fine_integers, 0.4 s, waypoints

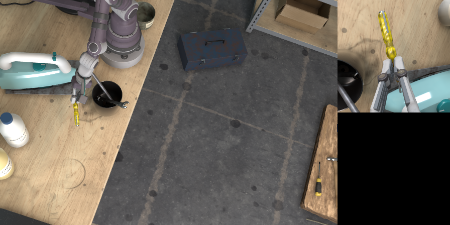R 296 -51 122, 26 -15 -95, 51 -81 27, 2. Camera 754 199 1282, -41 3 -91, -28 95 16
29628,-5124,12200,27765,8313,3084,231

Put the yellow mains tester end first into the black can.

25246,-1193,16988,24474,12845,-353,12
